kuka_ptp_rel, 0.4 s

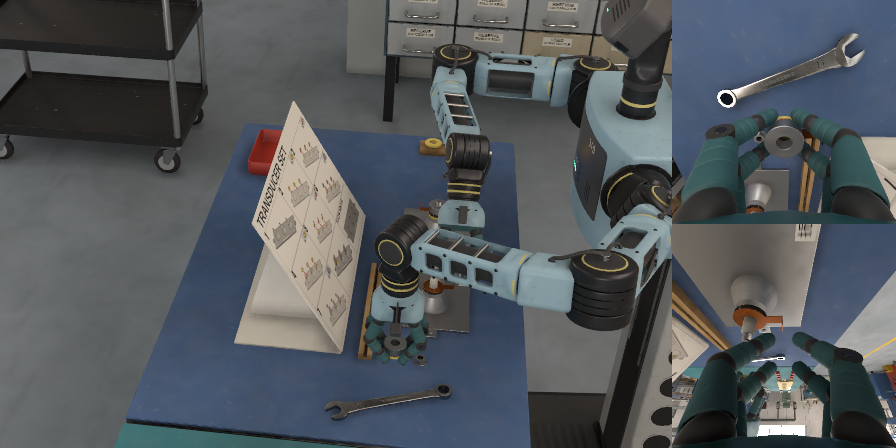R joints 90 17 -92 112 -99 54 103, 356 144 89, 6 57 -82, -100 10 0, 17, tips 18 -16 131, 19 17 131, -19 17 131, -19 -16 131. L joints 115 65 -118 102 -81 83 28, 472 330 73, 0 0 -100, 99 -10 0, 12, tips 19 14 129, 19 -14 130, -19 -16 130, -19 16 130. Torso joints 592. Base. Camera 565 1517 1164, 1 -82 -58, -100 -2 2

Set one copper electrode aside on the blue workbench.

R: PTP_REL {A1 -0.98, A2 -0.14, A3 -0.96, A4 -0.36, A5 -1.30, A6 -0.82, A7 -0.04}
R: GRIP(8.3)
R: SET_thumb({thumb_x 0.0, thumb_y 2.9, thumb_z -0.6})
R: SET_index({index_x 0.0, index_y -5.2, index_z -1.1})
R: SET_middle({middle_x 0.0, middle_y -4.6, middle_z -1.1})
R: SET_ring({ring_x 0.0, ring_y 4.1, ring_z -1.1})
L: GRIP(0.0)
